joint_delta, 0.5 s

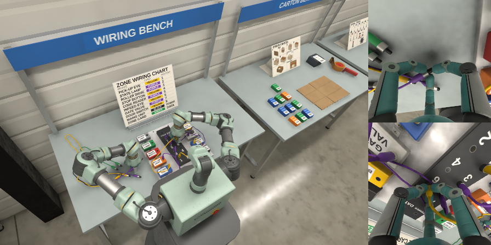R joints 73 41 -74 110 -143 122 98, 465 -196 70, 1 0 -100, -27 96 0, 8, tips 0 -12 146, 9 5 146, -12 6 146. L joints 98 27 -121 110 -113 73 -13, 445 121 14, 1 0 -100, 27 -96 0, 14, tips 0 15 131, 14 -7 131, -13 -7 131. Torso joints 374. Base. Camera -242 334 1332, 49 -40 -77, -54 -84 9

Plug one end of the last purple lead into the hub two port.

R493498497495497494499492t500516491i479487485m520488487 L537501498511534506490486t500496497i488504492m512504492 T498 B500500500
